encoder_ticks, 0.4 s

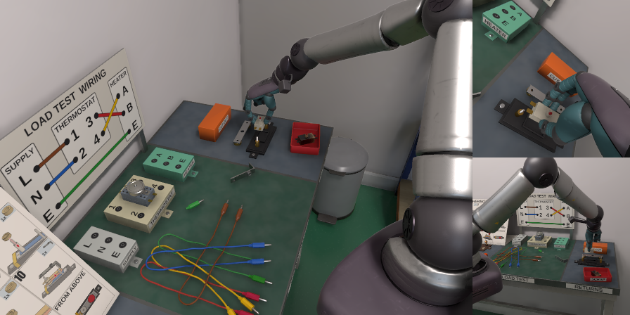R joints 46 51 42 85 0 32 -58, 630 -92 89, 0 1 -100, 81 59 0, 19, tips 16 28 124, 25 61 126, 8 62 125, -10 43 56, -22 41 51. Torso joints 640. Camera -27 422 696, 62 -40 -67, -57 -82 -4
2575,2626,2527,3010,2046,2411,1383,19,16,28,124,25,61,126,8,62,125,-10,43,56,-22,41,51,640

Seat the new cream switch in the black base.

2567,2675,2502,2994,2039,2370,1383,4,19,58,112,22,46,119,6,46,118,-10,44,55,-21,41,51,640
